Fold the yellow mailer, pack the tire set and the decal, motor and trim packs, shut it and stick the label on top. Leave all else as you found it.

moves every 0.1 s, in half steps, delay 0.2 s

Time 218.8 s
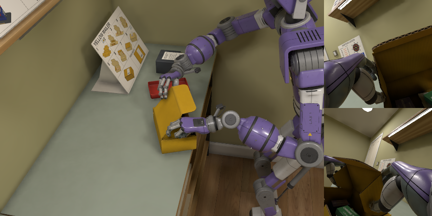C538 R496745581481562424449427454041t515518624i524574625m506575625r490540566e572714672 L502752532438576518578558522037t514479624i524426626m506427625r490460566e617745495

R498504476500502500500 L495516476 B501484504
R498504480 L496514479 B501485504
R498504483501502498500i499494499 L497516482501500498500 B501487504
R497502482501502498500 L496516484 B501488503
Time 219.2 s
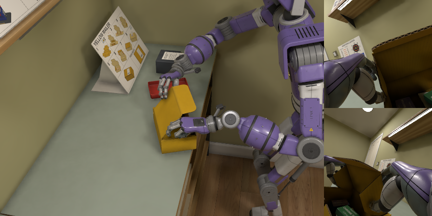C538 R496745581481562424449427454041t515519624i523574625m506575625r490540566e570715676 L502752532438576518578559522037t515479624i524427625m506427625r490460566e618742496

R498502483500502500500 L496516484 B500489502
R499502486t500502500 L495516488t501516501 B500491502
R499502490i500495500 L498516492500502500500i501502500 B500493502
R498502492 L497514494 B500495502
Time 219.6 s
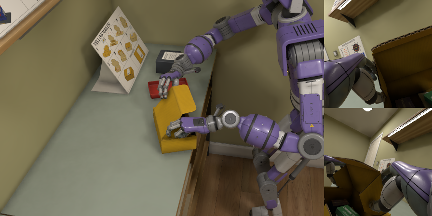C538 R496745582481562424449428454041t515519624i523574625m506575625r490540566e568716679 L502752532438576518578558522037t514479624i523427625m506427625r490460566e619739498

R499502495 L498514496 B500496501
Ri500496499
Li500502500
hold
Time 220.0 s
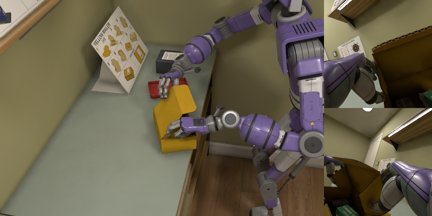C538 R496745582481562424449428454041t515519625i523574626m506575625r490540566e567717680 L502752532438576518578558522037t515479624i524427625m506427625r490460566e620738498

hold
hold
Ri500496499 L508492491505500471500t501518501i499499500m500498500
L518486481508502442500
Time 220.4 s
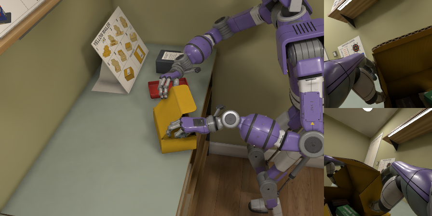C538 R496745582481562424449428454041t515519625i524574625m506575625r490540566e567717680 L502752532438576518578558522037t515479624i524427625m506427625r490460566e620738498

R498500499i500497499 L523480476508504431500t500514500i500498500
Rt500501499 L524472479509508429500t499493500
L512444488510516436500t499487500
Ri499497500 L497418498511524446500t499487500
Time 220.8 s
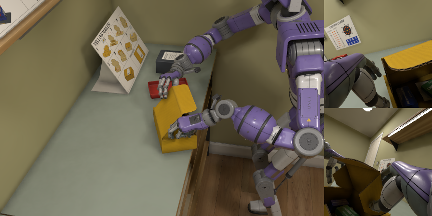C538 R496745582481562424449428453041t515519625i524574625m506575625r490540566e567717680 L507750529471593523595524522056t516496625i524426625m506425625r490460566e609725484

L487406506510528455500
L484406519510530459500
R500502500t500501500 L484426546508524470500
Rt500501501i500497500 L484452572506514482500
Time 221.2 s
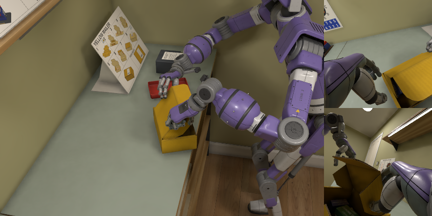C538 R496745582481562424449428454042t515518624i523575625m506575625r490540566e567717680 L508734529512595530599485506043t515483625i524425625m506425625r490460566e591710478

L484474588502506492500
L483486592
L483492592
L482494594500500500500
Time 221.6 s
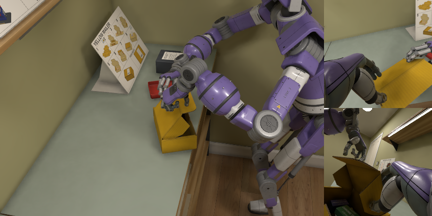C538 R496745582481562424449428454042t515519624i523575626m506575625r490540566e567717680 L506725542526591531596474496042t515482625i524425625m506425625r490460566e573709488

L482494594
L486494591
L492496553
Ri500497499 L498498520
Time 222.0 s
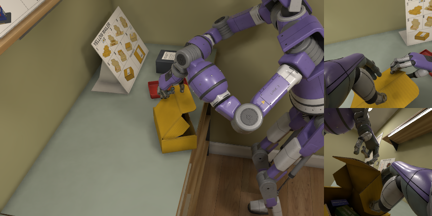C538 R496745582481562424449428454041t515519625i523575626m506575625r490540566e567717680 L502723564527591531596473496042t515482625i524425625m506425625r490460566e561711501

hold
hold
hold
hold
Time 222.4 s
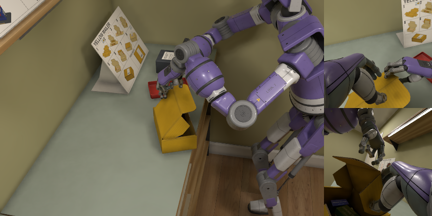C538 R496745582481562424449428453041t515519625i524575625m506575625r490540566e567717680 L502723569526591531596473496042t515482625i524425625m506425625r490460566e557711505

Rt500500499i500497500 L503514502500500496500
R496502502 L507524504501502494500
R484500516501500498500 L509530508501504491500
R467502529504500493500 L509528508500504493500
R455520522510498478500 L509528508499502497500
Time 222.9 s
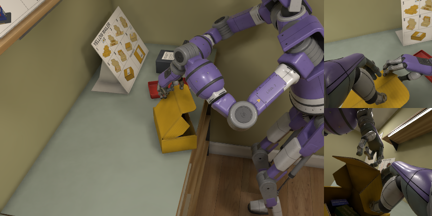C538 R495745583481562424449428453042t515518624i524575625m506575625r490540566e567717680 L503726569529590531595471495042t515482625i524425625m506425625r490460566e558712506

R450540506517496466500t500500501i500499500 L511528504500500504500
R447548495521496459500i500502500 L512524503496496519500
R450550494523498460500 L513518501494494534500
R465552493520500470500i500502500 L515512502493494540500t500498499
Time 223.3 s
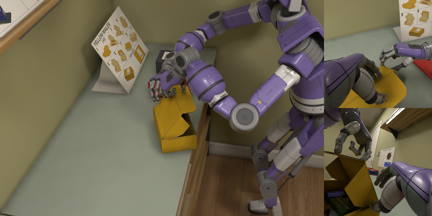C538 R487751586495571429438442447041t515518624i524573625m506575625r490540566e559708676 L505731570529591530596471494043t515483625i524425625m506425625r490460566e560715506

R483554493513500482500 L513512501493494540500
R503546495505500491500 L509516501490498541500
R514532496 L504520505487504539500
R512516500 L500524504486508531500t500498500
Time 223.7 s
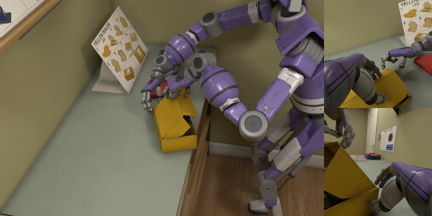C538 R481761585509577437429461441042t515518625i524575625m506575625r490540566e550703662 L507734570505596526600495499042t515482624i524425625m506425625r490460566e567719501

L495530504488508525500
L497534501491506520500
L502536501494502518500t500496500
Ri500497500 L505534499499498518500
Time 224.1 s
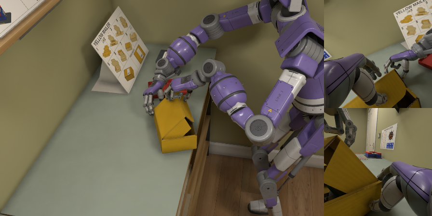C538 R483765585510577437429462441043t515518625i524577625m506575625r490540566e551705661 L506738571484597518598518494044t515484624i524425625m506425625r490460566e573722498

L510536499501498519500t499495500
Ri500496500 L512536500501498522500
L513534501502496520500t499495500e542520492
Ri500496500 L513532501502496517500t499495500
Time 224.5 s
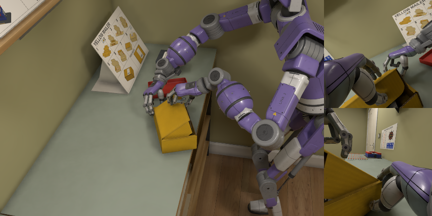C538 R483765585510577437429462441043t515518625i524577625m506575625r490540566e551705661 L508745571470594517595531493043t516483624i524425625m506425625r490460566e580726497

Ri500496500 L512530500501498514500t499495500
Ri500495500 L507522500501500510500
hold
Lt499494499
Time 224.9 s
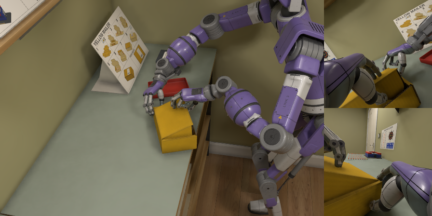C538 R483765585510577437429462441042t515518625i524577626m506575625r490540566e551705662 L511751571460590517591542495045t515483625i524424625m506423625r490460566e588730496

Ri500495499 Lm500503500
L498504496499500497500t499493499i499501500
Ri500495499 L502502492495500481500
R499500502 L509500489492502463500m500504500
R487486511 L510502487491504453500t499492499
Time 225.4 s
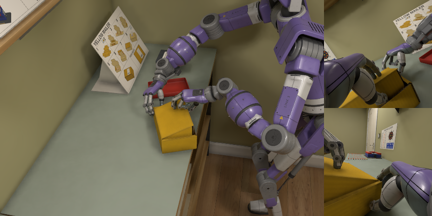C538 R483765585510577437429462441042t515518625i524576625m506575625r490540566e551705661 L511752571460590517591541495045t515483625i524424625m507422625r490460566e589731496

R477470524 L511504485490506450500t500495499i500502500m499503499
R483458537i500502500 L508508486493506452500t501493499i500503500m499505499r500500498
R495454548i500503500 L504514489494504455500t501495499r500500497
R511452557500498500500i500503500 L501518494496504463500t500499500r500500497
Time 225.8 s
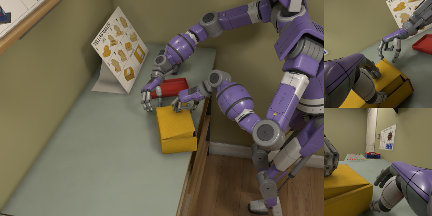C538 R480761588510578438429462441040t515518625i524571625m506575625r490540566e550703662 L514752568491599511599510490040t515478624i523426625m506422625r490460566e580726496

R522452561 L500518500498504476500t500507501i501497500m500500501r500500502e478490510
R528454563 L500512500500502488500
R526456562 L502506501500500496500
R517474538
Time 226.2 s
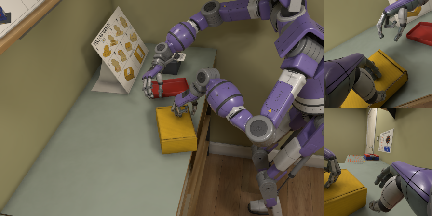C538 R483751600510578438429462441042t515518625i524575625m506575625r490540566e552695674 L515755567514599509598487488038t515479624i524426625m506425625r490460565e574723498

hold
Lm501499501
hold
L502498501
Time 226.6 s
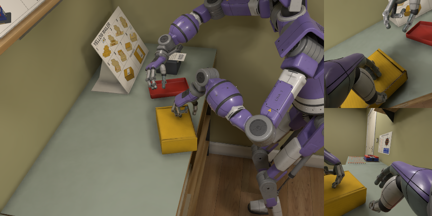C538 R486747607510578438429462441042t515518625i524575625m506575625r490540566e556690683 L515755567514599509598487488042t515482624i524424625m506425625r490460566e573723498

L506470501
L509436508500504500500
L521422531500524504500
L533422559499544509500m499500499
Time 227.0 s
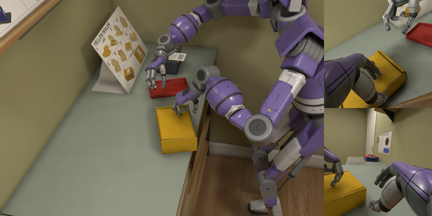C538 R486747607511578438429462440042t515518625i524575625m506575625r490540566e556690683 L516751568515599509598486487043t515482624i524424625m507424626r490460566e573722498

L542430578498560511500
L544434588498566511500
L546436592500570512500
L549436591500570512500
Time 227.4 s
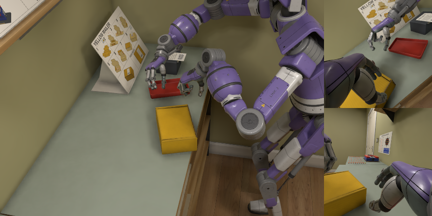C538 R486747606511578438429462440042t515518625i524575625m506575625r490540566e556690683 L522737578511599505592492461043t515482624i524424625m506424625r490460566e565718502

L548438588500568512500
L546440585500566512500
L527464553500542507500
hold
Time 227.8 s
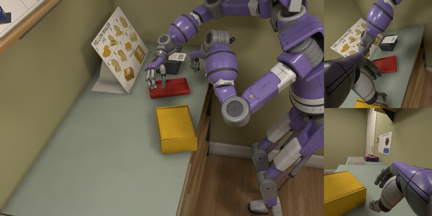C538 R486747606511578438429462440042t515518625i524575625m506575625r490540566e556690683 L534722599502600500557499418043t515482624i524424625m506424625r490460566e555713514

hold
R500500500 L499500497
hold
hold
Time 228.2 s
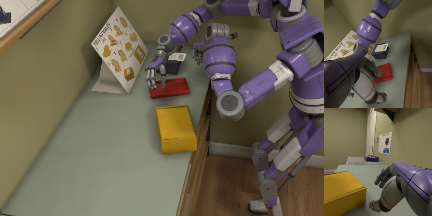C538 R486747606511578438429462440042t515518625i524575625m506575625r490540566e556690683 L536719603500600500546500411043t515482624i524424625m506424625r490460566e551711519

R501500498
R504502493
R507502483497498501500
R514504471492496502500
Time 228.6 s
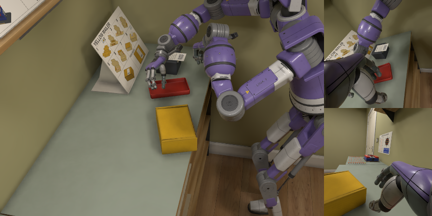C538 R486747606511578438429462440042t515518625i524575625m506575625r490540566e556690683 L536719603500600500546500411043t515482624i524424625m506424625r490460566e551711519

R521504459489494503500
R529506450485494503500
R534502441481494505500
R537500436478494506500
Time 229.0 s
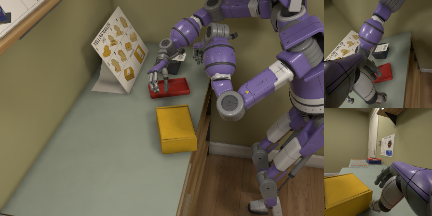C538 R489748601511575435431458440042t515518625i524575625m506575625r490540566e556693682 L536719603500600500546500411043t515482624i524424625m506424625r490460566e551711519

R540494431475494506500
R546490429473496507500
R546482434470500508500
R545474438466504510500
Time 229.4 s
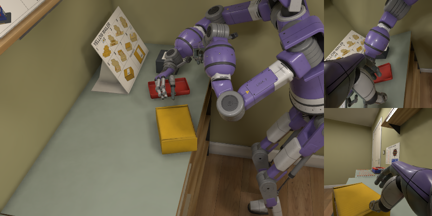C538 R498747585512563423437445446042t515518625i524575625m506575625r490540566e558703679 L536719603500600500546500411043t515482624i524424625m506424625r490460566e551711519

R540468447466508510500
R535464456466512510500
R528462472466518510500
R520460489466522510500
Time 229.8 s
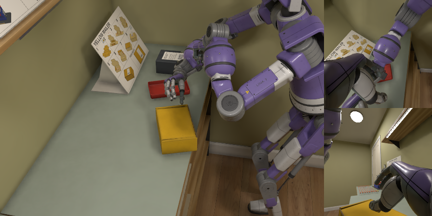C538 R506741573506546412440431460042t515518625i524575625m506575625r490540566e565717676 L536719603500600500546500411043t515482624i524424625m506424625r490460566e551711519

R511462509470528508500
R504466528471536506500
R499474550475542506500
R495484571481546505500
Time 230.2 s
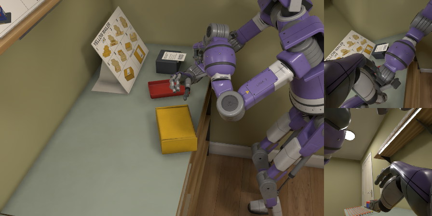C538 R509731571486523404441420490042t515518625i524575625m506575625r490540566e578732672 L536719603500600500546500411043t515482624i524424625m506424625r490460566e551711519

R494496589486548504500
R496510609491552499500e612540480
R503520622497554498500e613528481
R512530630505554496500e613518481
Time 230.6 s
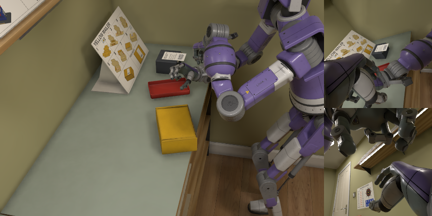C538 R507728587454511412445418519042t515518625i524575625m506575625r490540566e599745667 L536719603500600500546500411043t515482624i524424625m506424625r490460566e551711519

R520540639511556493500e617510478
R533544642517554491500e614500479
R545546645520550489500e612490480
R556544642524546486500e606482481
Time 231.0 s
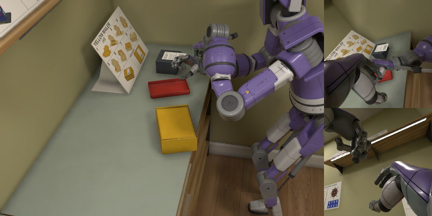C538 R510735617424517437453419535042t515518625i524575625m506575625r490540566e623749664 L536719603500600500546500411043t515482624i524424625m506424625r490460566e551711519

R565540635528544484500e602476481
R571534627531542483500e594470481
R575528618532536484500
R575522609532532484500
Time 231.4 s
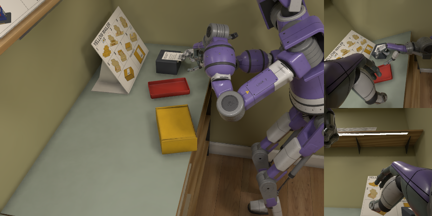C538 R522744647411535469456417535042t515518625i524575625m506575625r490540566e646745661 L536719603500600500546500411043t515482624i524424625m506424625r490460566e551711519

R573514596531528483500
R568508582530524485500
R564504570527520486500e552464491
R556500558524516486500
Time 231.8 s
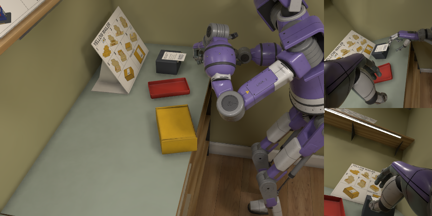C538 R536748668412548496453416527042t515518625i524575625m506575625r490540566e663737658 L536719603500600500546500411043t515482624i524424625m506424625r490460566e551711519

R544496547520512489500
R536496537517510491500
R525496524511506493500
R515498514506504497500
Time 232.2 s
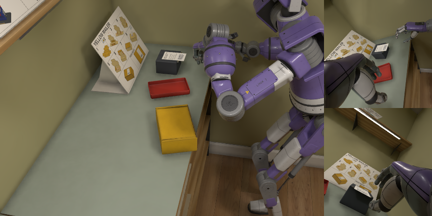C538 R550749683419556516446417517042t515518625i524575625m506575625r490540566e672730656 L536719603500600500546500411043t515482624i524424625m506424625r490460566e551711519

R506500506503502499500
hold
R500500500
hold
R498500499t500503499m500499500
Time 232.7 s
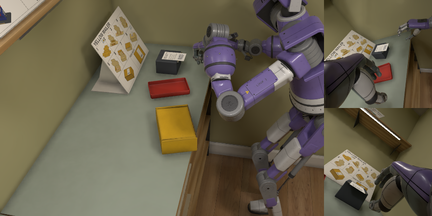C538 R553748686421557521445418514042t515518625i524575625m506575625r490540566e675728655 L536719603500600500546500411043t515482624i524424625m506424625r490460566e551711519

R470504487t500504499
R439508474t501513498i499496500m500495499r500500498
R420516474t500501500i500497500m500498500r499500500
R426522484t501507499i500496500m500496499r500500499
R434528498t500494501i500500501m500501501r500500501
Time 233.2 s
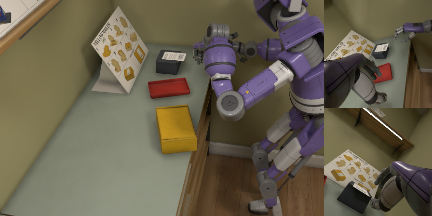C538 R544749682420557521445418514031t515526623i523573625m506572625r490540565e670733653 L536719603500600500546500411043t515482624i524424625m506424625r490460566e551711519

R443530506
R463522508i500501500
R486510504
hold
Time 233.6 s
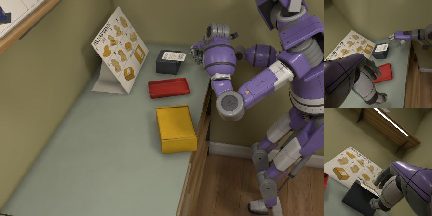C538 R531755682420557521445418514035t515522624i523572626m506572625r490540566e656743652 L536719603500600500546500411043t515482624i524424625m506424625r490460566e551711519

hold
hold
hold
R485504503500502500500t500505500i500496500m500495500
R470508503
